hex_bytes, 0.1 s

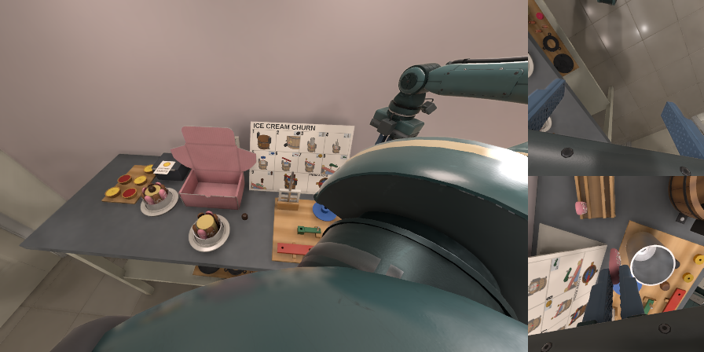R 365 336 449, 2 100 0, 44 -1 -90, 10. L -353 195 -42, 0 100 1, -73 0 -69, 110. Base. Head -43 45. Camera 581, 0 70 71, 100 0 0

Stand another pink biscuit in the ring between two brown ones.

6CF7D98018067F3765EDD800800800800800800000800800800800800
